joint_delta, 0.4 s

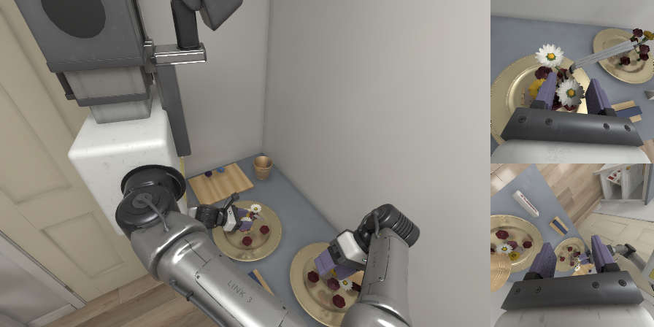R joints 94 58 -103 103 -65 105 -38, 413 -332 409, -58 2 -82, -81 11 58, 60. L joints -29 1 -42 117 114 50 57, 287 21 170, 88 4 -47, 5 -100 1, 51. Torso joints 669. Base. Camera 151 -542 975, 17 73 -66, 97 -23 0

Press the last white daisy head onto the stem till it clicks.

L493494493530507518471461 B500500500
